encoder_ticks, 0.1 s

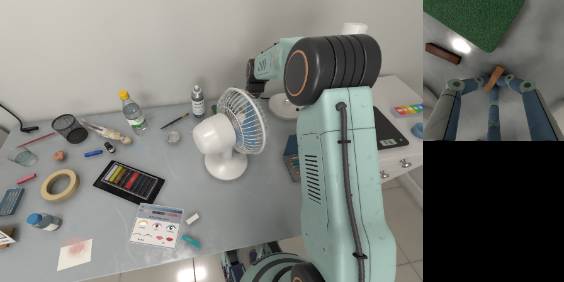R joints 5 38 81 4 51 74, 553 -45 13, -1 4 -100, 14 -99 -4, 15, tips 0 -18 146, 12 8 144, -12 8 144. Torso joints 147. Base. Head -10 56. Camera 53 198 635, 55 -10 -83, -17 -98 0
2109,2478,2971,2094,2625,2890,15,0,-18,146,12,8,144,-12,8,144,147,0,0,2048,1934,2684

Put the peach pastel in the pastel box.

2109,2452,2967,2092,2654,2893,0,0,-12,144,10,4,143,-10,4,143,147,0,0,2048,1933,2684
